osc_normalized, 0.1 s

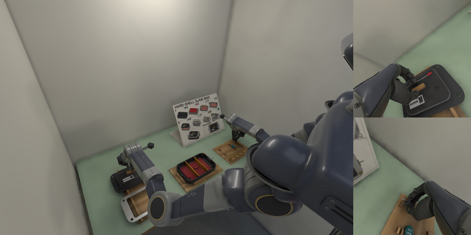R 565 -409 840, 0 0 -100, -1 -100 0, 6, tips 15 35 124, 25 56 126, 6 56 125, -10 40 61, -21 40 56. L 670 342 894, 0 0 -100, -100 -5 0, 20, tips 15 -30 124, 24 -64 125, 6 -65 126, -10 -40 66, -21 -39 60. Base. Camera 4 522 1623, 69 -49 -53, -57 -82 3

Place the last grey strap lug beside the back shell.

[-0.006, 0.001, 0.107, 0.000, 0.000, 0.000, 1.00, 0.000, 0.000, 0.000, 0.000, 0.000, 0.000, 0.000, 0.000, 0.000, 0.000, 0.000, -0.011, -0.003, -0.004, -0.007, 0.000, 0.000, 0.000, 0.000, 0.000, 0.000, 0.59, 0.000, 0.000, 0.000, 0.000, 0.000, 0.000, 0.000, 0.000, 0.000, 0.000, 0.000, 0.000, 0.000, 0.000, 0.000, 0.000, 0.000, 0.000]
